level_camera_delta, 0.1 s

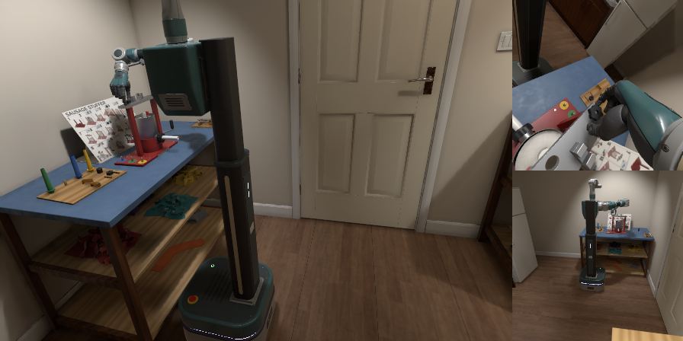R -648 290 1485, -1 100 0, 4 0 -100, 24, tips 15 19 124, 15 74 125, 6 43 74, -10 41 66, -21 39 60. Base. Camera 1349, -3 43 90, 100 7 0

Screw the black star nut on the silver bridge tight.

R500499499501444499498t501502500i500498500m500501500l500500500 B500500500
